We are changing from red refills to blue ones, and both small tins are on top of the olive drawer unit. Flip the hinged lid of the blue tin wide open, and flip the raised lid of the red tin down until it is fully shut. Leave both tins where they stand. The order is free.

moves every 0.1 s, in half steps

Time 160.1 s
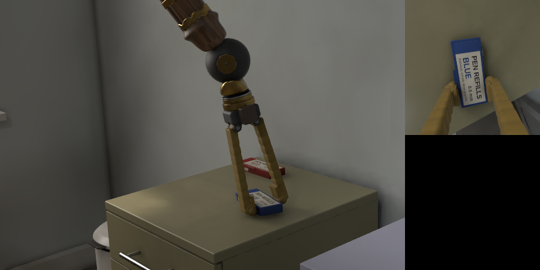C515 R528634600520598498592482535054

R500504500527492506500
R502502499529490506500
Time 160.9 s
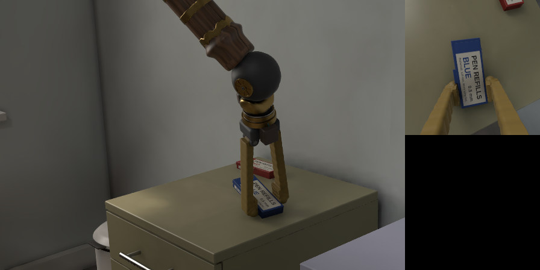C515 R529633600506593537589478539054

R500510503475504493500
R498510501469504492500
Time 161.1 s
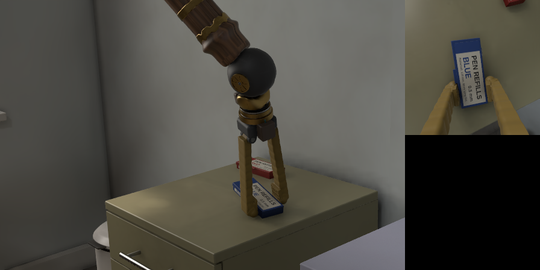C515 R529634600509595528589480540054

R498508501469504492500
R500508500472506493500
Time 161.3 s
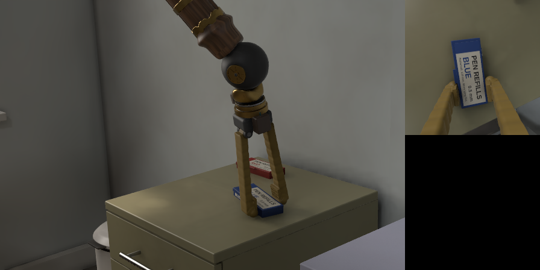C515 R529634600512598516589482541054

R500506500474508491500
R498504501473512494500
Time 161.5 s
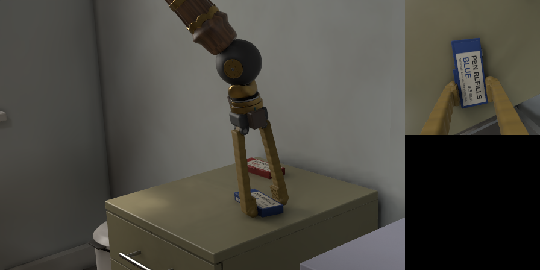C515 R529635600515599505590484541054

R500504503473516494500
R500502503472516493500
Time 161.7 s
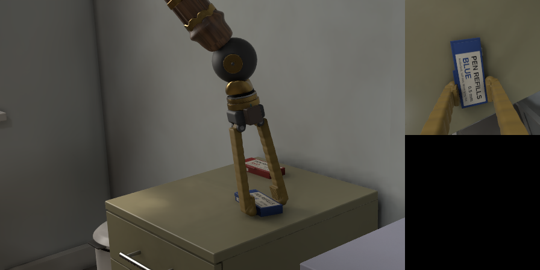C515 R528635600517598495592486537054

R501502502475516493500
R501502502492508497500
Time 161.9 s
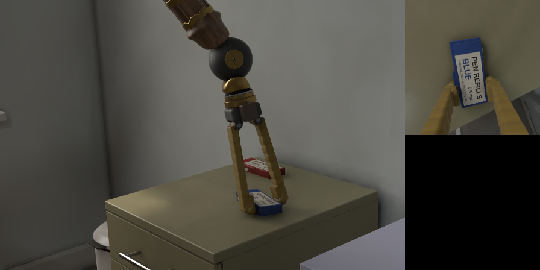C515 R528635600519597485593487533054

R503502500513500502500
R502502499525494504500
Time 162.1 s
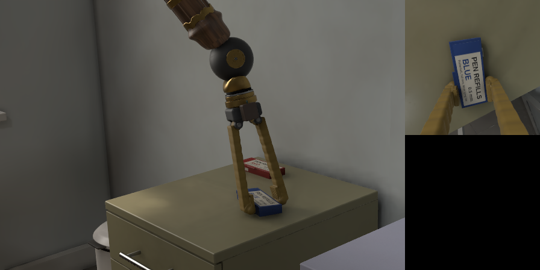C515 R528635600517598489594487532054

R502502499529490506500
R503500500525492504512
